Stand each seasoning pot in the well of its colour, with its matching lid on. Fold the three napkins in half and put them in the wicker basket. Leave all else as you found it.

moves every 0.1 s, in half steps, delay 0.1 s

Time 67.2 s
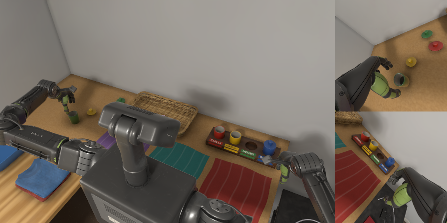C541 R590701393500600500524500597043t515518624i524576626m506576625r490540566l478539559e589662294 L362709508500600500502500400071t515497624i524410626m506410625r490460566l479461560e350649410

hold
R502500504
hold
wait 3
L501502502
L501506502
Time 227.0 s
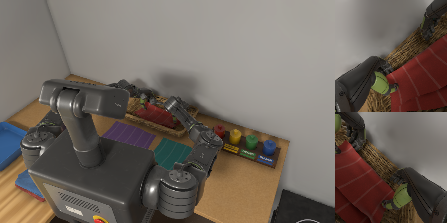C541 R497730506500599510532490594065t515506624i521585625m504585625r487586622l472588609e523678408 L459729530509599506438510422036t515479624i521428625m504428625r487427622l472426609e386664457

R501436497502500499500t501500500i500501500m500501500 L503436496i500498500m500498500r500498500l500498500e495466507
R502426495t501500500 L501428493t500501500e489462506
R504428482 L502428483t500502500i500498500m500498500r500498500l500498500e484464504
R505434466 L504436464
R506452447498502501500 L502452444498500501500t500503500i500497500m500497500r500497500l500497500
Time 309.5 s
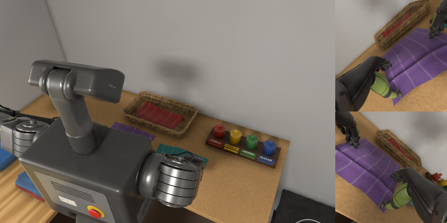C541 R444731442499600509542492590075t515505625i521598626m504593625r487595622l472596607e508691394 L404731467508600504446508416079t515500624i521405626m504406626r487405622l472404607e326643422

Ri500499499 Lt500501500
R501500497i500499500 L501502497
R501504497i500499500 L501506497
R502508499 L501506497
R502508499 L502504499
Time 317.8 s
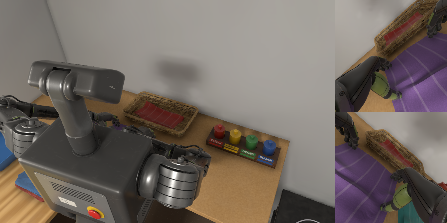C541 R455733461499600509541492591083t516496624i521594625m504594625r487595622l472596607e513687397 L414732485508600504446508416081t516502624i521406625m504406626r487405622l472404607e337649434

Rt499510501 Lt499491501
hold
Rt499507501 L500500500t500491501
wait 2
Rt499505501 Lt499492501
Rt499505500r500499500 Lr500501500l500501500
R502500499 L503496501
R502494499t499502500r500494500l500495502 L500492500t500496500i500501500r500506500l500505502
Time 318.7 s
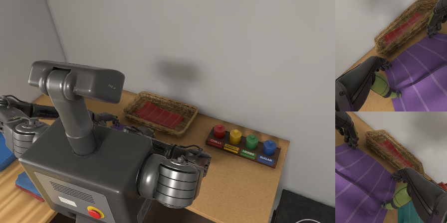C541 R455732461499600510541492591078t515501625i521594625m504594625r487595622l472596607e513687397 L414732485508600504446508416078t515500625i521406625m504406626r487405622l472404607e337649434

R501486497t500506500i500495500m500497500r500493500l500494502 L499486498t500496500i500504501m500502500r500506500
R500480496500500500500t500502500m500495500r500496500l500497501 L500478496t500501499i500505500m500505500r500504500
R497476490498500501500i500495500m500495500r500499500l500499500 L499474489500498500500
R494476485t500503500m500498500r500497500l500498501 L496476484498498501500t500499500i500509500m500510500r500504500l500506501
R492482481496500502500t500499500m500499500r500499500l500496501 L492482481497500504500t500497500i500504500m500505500
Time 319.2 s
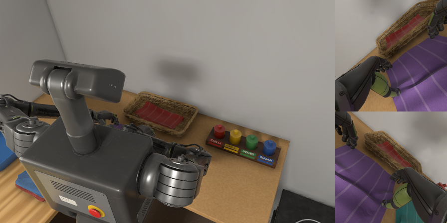C541 R455729461499600509541492591069t515506625i521589625m504590625r487589622l472591608e513686398 L414729485508600504446508416068t515494625i521411626m504410626r487411622l472409609e335647433

R491490478t500510500i500488500m500488500r500488500l500489501 L491490478t500489500i500511500m500512500r500511500l500511500
R490494476496500502500t500510500r500489500l500489500 L490494476496500502500i500509500m500505500r500510500l500503500
R490494476496500502500i500489500m500488500r500488500l500490499 L490494476496500502500t500490500i500511500m500512500r500512500l500510499
R491494478496500502500t500509500i500495500m500493500r500495500l500497500 L493494479496500502500t500491500i500506500m500506500r500505500l500504500
R492496481496502502500t500509500i500495500m500495500r500495500l500495500 L492496481t500492500i500506500m500506500r500506500l500508500
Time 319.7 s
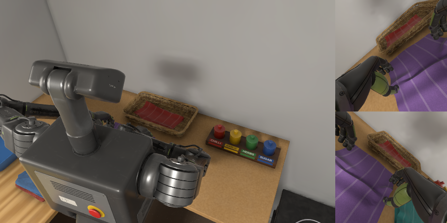C541 R452726456497600506541496591047t515516625i521577625m504578625r487577622l472578609e512687397 L411726480506600502446505416046t515484625i521424626m504422626r487423622l472420610e332645430

R495496487t500503500i500495500m500495500r500495500l500495500 L495496487498500501500t500497500i500504500m500505500r500504500l500504500
R498498492498500501500t500504500i500495500m500495500l500496500 L498496492i500502500m500501500
R500498496t500505499m500498500l500498500 L500496496t501494499i500505499m500503499
Rt500502500m500499500 Lt500498500i500501500
Rt500501500i500499500m500499500 L501498497m500501500
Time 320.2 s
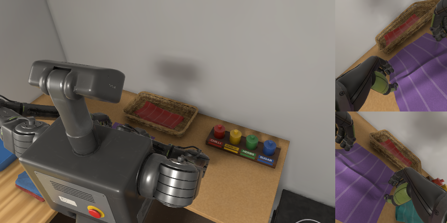C541 R450726453496600504542498591033t515522625i521571626m504571625r487570622l472572609e511688397 L410725477506600500446503416033t515478625i521430626m504429626r487430622l472428609e331644428

Rt500499500
Lm500500501r500501500l500501500
R502500499m500499500 L501500497m500501500
R502502499t500502500i500499500r500498500l500498500 L502502499t500499500i500501500m500502500r500502500l500502500
R504506498t500507499i500497500m500498500e502496504 L502506499
R504510500t500501500i500499500m500499500r500497500l500497500 L502510499t500497499i500502499r500502500l500502500
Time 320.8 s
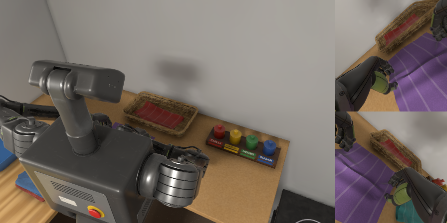C541 R450727453496600504542498591029t515525624i521569625m504569625r487569622l472571609e511688396 L410726477506600500446503416029t515475625i521431626m504432626r487431622l472429609e331644429

R504512503t501507498i500495499m500497499 L503512496t500493498i500505499m500502499
R503512501t500499500i500499500m500499500r500498500 L504512498498502501500t500499500i500501500m500501500r500502500l500502500
R503510501t500505499i500496499m500498499r500495500l501495500 L502510499t501493498i500504499m500502499
R503508501t500497501i500501500m500501500 L502510499500500500500t500503501i500499500m499500500r500502500l500502500
R502506499t500505499i500497499m500499500r500496500l500495500 Lt500494499i500504499m500502499
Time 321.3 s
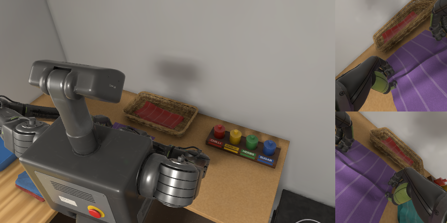C541 R451730454497600504542498591020t515530623i520565625m504566625r487565622l472567609e512688396 L410730477505600499446502416020t515470623i521436625m504434625r487434622l472432609e332646430

Rt500498501i500501501m500501501r500499500l500499500 L501502497t500503501i500498501m500499500
Rt500505499i500497500m500499500r500499500l500499500 Lt500493499i500503500m500502500
R502498499t500497501i501501501m500499500r500502500l500502500 Lt500501501i500498501m500499501
Rr500504500l500504500 Lt500493499i500503499m500502500
Lt500504501i500498500m500501500
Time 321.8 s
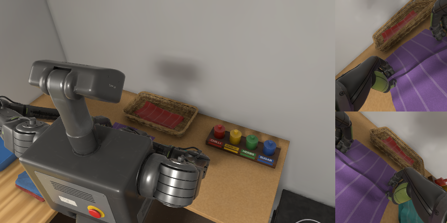C541 R451731454496600504542498591018t515532623i521564625m504566625r488562622l472564609e512688396 L410731477506600499446502416016t515467623i521437625m504435625r487435622l472433609e332646430

Ri500501500 Li500499500m500501500
R501500497 L502498499
R501506497 L502504499
R501510497 L501510497
R501512497 L501512497
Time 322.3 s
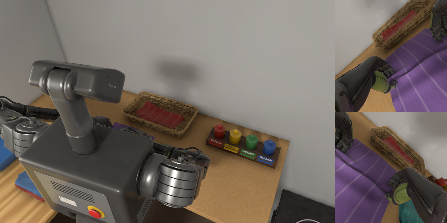C541 R451732454496600504542498591021t515529624i521565625m504566625r487566622l472568609e512688396 L410732477506600499446502416020t515470624i521435625m504435625r487435622l472433609e332647430

R501512497 L501512497
R501512497 L500510496
Rt500499500
R502510499498500501500 L499508498t501501500
R502508499t500498501
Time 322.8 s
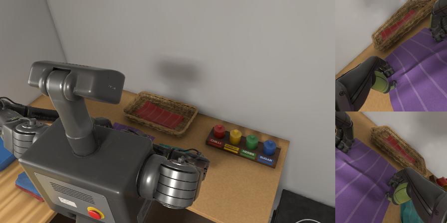C541 R451733454496600504542498591020t515530624i521565625m504566625r487566622l472568609e511689395 L410733477506600500446503416020t514470624i521435625m504435625r487435622l472433609e333648431

R504506498t501497501 L499506498
Lt501501501
Rt501497501 Lt501500500r500505500l500505500
Lt501495499i500503499m500501499
Rt501497501 Lt501492498i500504499m500502499
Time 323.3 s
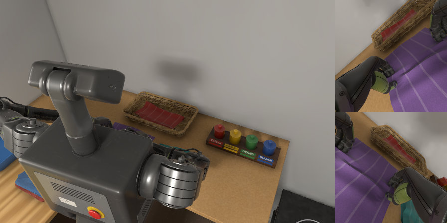C541 R451733454495600503542499591021t515529624i521565625m504565625r487566622l472568609e512689395 L410733477506600499446503416021t514471624i521435625m504435625r487437622l472435609e333647431

Li500504499
Rt501496501 L499504498t501491498i500504499m500502500
Lt501493498
Lt501496499i500501500r500501500l501501500
Rt501496501 Lt500502501i500499501
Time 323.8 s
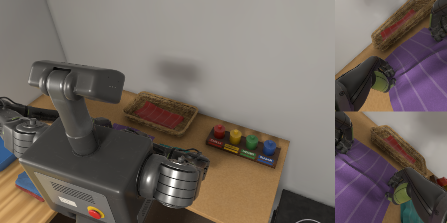C541 R451733454495600503542499591021t515529624i521565625m504565625r487566622l472568609e512689395 L410733477506600499446503416009t515463622i521440624m504439624r487440622l472438609e333648431

Rt501496501 Ll500502500
Rt501501500i500498500r500494500l500494500 Lr500501500
R501506497t501509498i500495499m500498500 Lt500502501m500499501r500502500
R501504497t502515496i499492498m500496499 L499504498t500503501l500501500
Rt502516496i499492498 Lt500504501
Rt501510497r500498500l500499500
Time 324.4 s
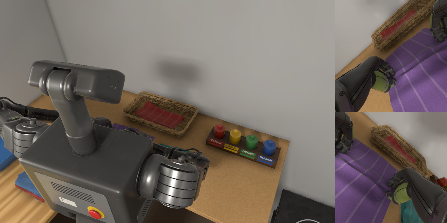C541 R451734454496600503542499591009t516538622i521560624m504564625r488560622l472562609e512689395 L410733477506600500446503416009t516464623i521439625m504439624r487442622l472440609e333648431

R502504495t500501500i500498500r500498500l500498500
R502504495t499497501i500499500r500498500 Lt499504501
Rt499495502i501500500m500499501l500498500
Rt499494502i500501500r500499500
R500506496m500500501r500499500 Li500498501
Rt500496501l500499500
Rt500496501i500501501r500499500 Lt500505502
